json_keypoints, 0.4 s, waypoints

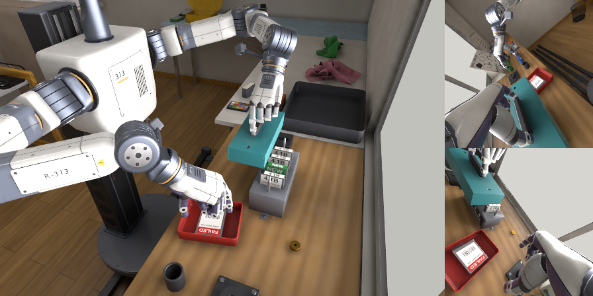R 501 -286 182, 1 0 -100, 88 47 1, 54, tips 15 -1 125, 15 94 126, 6 44 74, -10 40 66, -21 39 59. L 525 12 224, 0 0 -100, 0 100 0, 51, tips 15 0 125, 15 -89 126, 6 -44 63, -10 -42 56, -22 -42 51. Base. Camera 692 -637 659, -31 72 -62, 93 37 -3
{"right": {"points": [499.9, -285.9, 302.1, 467.7, -303.2, 181.9, 533.5, -268.3, 182.3], "thumb": [15.1, -0.8, 124.8], "index": [14.6, 93.9, 125.6], "middle": [6.2, 43.6, 74.2], "ring": [-9.8, 39.8, 66.0], "little": [-21.5, 39.5, 59.4]}, "left": {"points": [525.1, 12.2, 343.6, 525.0, 47.5, 223.4, 524.9, -24.0, 223.7], "thumb": [15.2, -0.4, 124.7], "index": [15.1, -89.5, 125.6], "middle": [6.2, -44.3, 62.7], "ring": [-10.1, -42.3, 56.0], "little": [-21.8, -41.6, 51.0]}, "base": [0.0, 0.0, 0.000]}

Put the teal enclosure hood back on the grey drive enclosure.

{"right": {"points": [500.4, -286.1, 301.9, 468.2, -303.2, 181.7, 533.8, -268.4, 182.1], "index": [14.7, 93.7, 125.6], "middle": [6.2, 43.6, 74.3], "ring": [-9.9, 40.4, 65.0], "little": [-21.3, 39.5, 59.5]}, "left": {"points": [590.0, 1.8, 314.0, 590.1, 29.7, 193.9, 590.1, -26.7, 194.1], "thumb": [16.2, -22.9, 124.6], "index": [16.5, -66.9, 124.4], "middle": [6.3, -44.7, 62.4], "ring": [-10.6, -43.2, 55.7], "little": [-21.6, -41.9, 51.2]}, "base": [0.0, 0.1, 0.001]}
